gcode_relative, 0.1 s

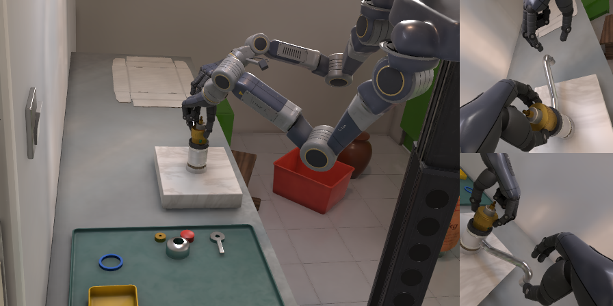R 548 -209 200, 27 21 -94, 74 57 34, 46, tips 15 17 124, 24 77 125, 7 77 125, -10 40 66, -21 39 60. L 535 -38 178, -1 0 -100, -69 72 0, 41, tips 14 -19 124, 25 -75 125, 6 -75 126, -10 -40 60, -21 -39 54. Base. Camera 375 1434 884, 4 -89 -46, -99 -11 11

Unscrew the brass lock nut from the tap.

T1 G91 G1 X0.0 Y0.0 Z0.0 A0.0 B0.0 C0.0 S45.8
T2 G91 G1 X0.0 Y0.0 Z0.0 A0.0 B-0.1 C12.8 S26.5
T2 M100 (ring) 0.1 -0.9 -1.8
T2 M100 (little) -0.4 -1.1 -1.3
